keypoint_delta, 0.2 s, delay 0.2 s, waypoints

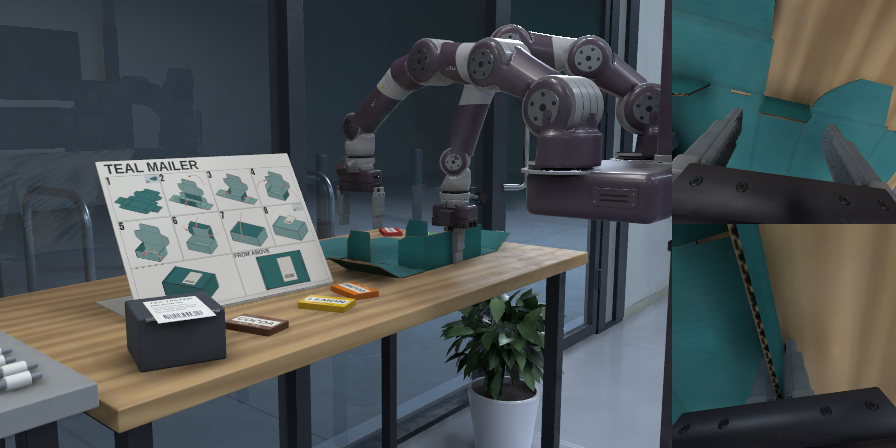R 273 306 1533, 0 100 0, 73 0 -68, 7. L 56 225 1576, 0 100 0, -76 0 65, 90. Base. Camera 1102, 0 14 99, 100 1 0

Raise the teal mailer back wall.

R501501499504501498497501504 L495560504506500505498500495 B501500500
